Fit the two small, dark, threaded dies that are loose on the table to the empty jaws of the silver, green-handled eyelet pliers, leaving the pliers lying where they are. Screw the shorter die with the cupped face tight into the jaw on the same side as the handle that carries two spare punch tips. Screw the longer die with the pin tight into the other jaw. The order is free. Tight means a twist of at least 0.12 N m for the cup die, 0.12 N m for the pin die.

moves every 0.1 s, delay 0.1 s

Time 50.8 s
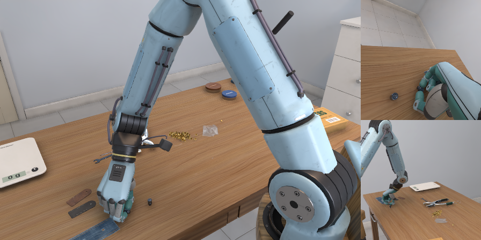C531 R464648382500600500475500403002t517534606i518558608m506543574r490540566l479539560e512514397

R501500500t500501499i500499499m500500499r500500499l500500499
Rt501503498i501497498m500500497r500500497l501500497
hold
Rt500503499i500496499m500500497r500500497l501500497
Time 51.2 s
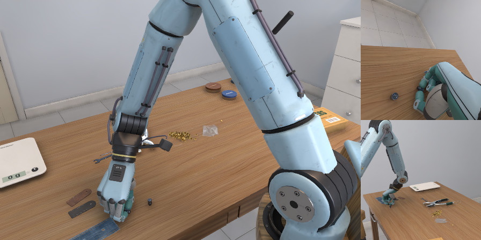C531 R464648382500600500475500403001t518534606i519557607m506543573r490540565l479539559e512514397

R501500499t500503499m500500497r500500497
Rm500500497r500500497l500500498
Rm500500497r500500497l500500498
Rm500500497l500500498
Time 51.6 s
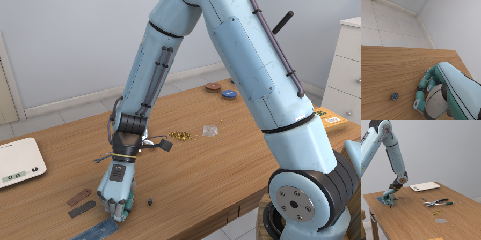C531 R464648382500600500475500403000t518534606i519556607m506544569r490540561l479539556e512514397

hold
Rm500501497r500501498l500501498
hold
hold
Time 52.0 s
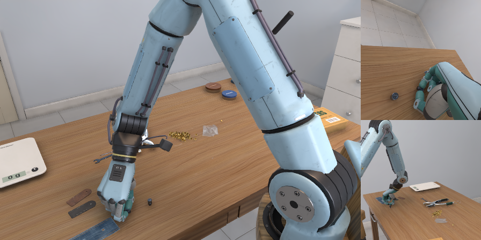C531 R464648382500600500475500403000t518535606i519556607m506544565r490541558l479540553e512514397

R501488499r499502499l500501499
R501476501500501500500
R502469509499510500500
R504472519498521501500t501504498i501496498
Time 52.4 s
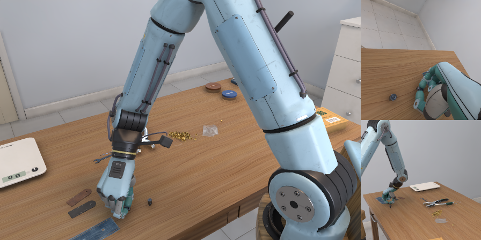C531 R464644382500600500475500403001t518535606i519556608m506545564r490542557l478541552e513512395

R505481527497529501500
R506489530497533502500
R506495531497535502500
R507498532497535503500e524495510
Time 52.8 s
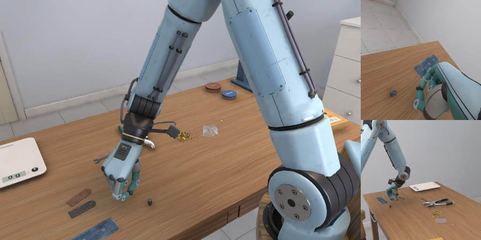C531 R465639390498600497447497416000t518535606i519556608m506545564r490543557l478541552e521508394

R507499532497536503500e524496511
R507499532498535503500
R507498532498535503500
R506498531499535504500
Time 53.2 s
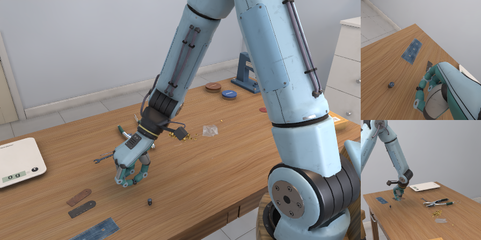C531 R467639401494600495418492443000t518535606i519556608m506545564r490543557l478541552e529506397

R506498531499536504500
R507499531499536504500
R507499531500535504500
R507499531500535504500
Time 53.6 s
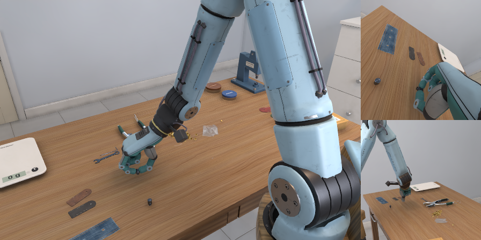C531 R469638411488599497403488479000t518535606i519556608m506545564r490543557l478541552e534505397

R507498531501535504500
R507498531501536504500
R506498530501536504500
R506499531502536504500t500503499
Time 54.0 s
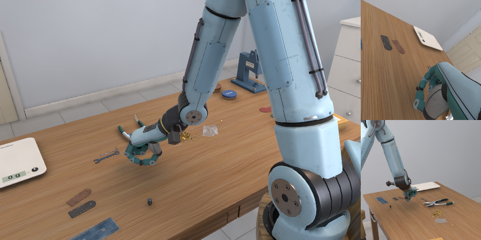C531 R471638421484599503403483518000t518535606i519556608m506545564r490543557l478541552e534504396

R506499531502536504500
R506499531503536503500
R506498530503536503500
R506498530504536503500
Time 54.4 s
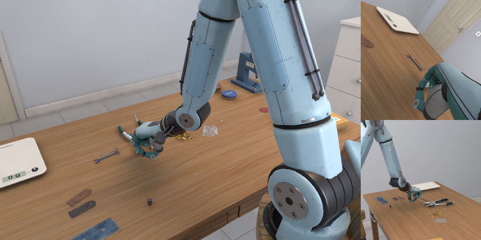C531 R472638432482598511418479553000t518535606i519556608m506545564r490543557l478541552e529504392

R505498530504536503500
R504498529504535502500
R503499525503530502500
R502499520503524501500
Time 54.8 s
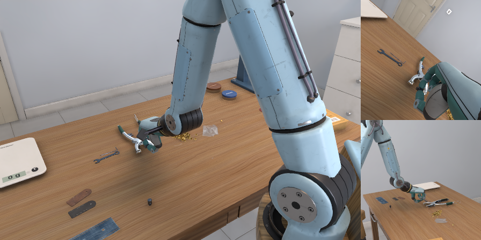C531 R474638442486597521445475580000t518535606i519556608m506545564r490543557l478541552e521505388

R502499512502516501500
hold
hold
R500498500501501500500
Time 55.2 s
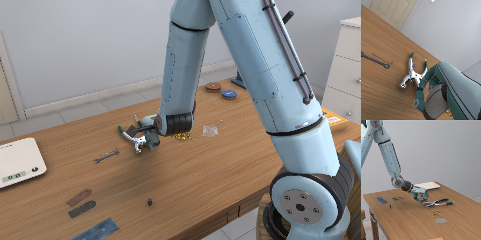C531 R475638446489596525460473588000t518535606i519556608m506545564r490543557l478541552e516507385

hold
hold
hold
R499501500
R497503501
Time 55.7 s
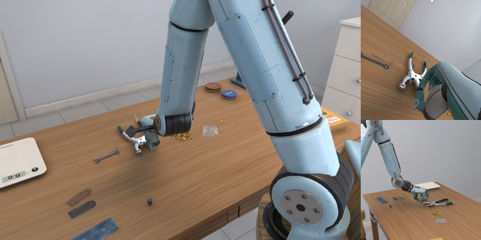C531 R475638446489596525461472588000t518535606i519556608m506545564r490543557l478541552e515507385

R493506502
R491508503
R490510503
R491511503
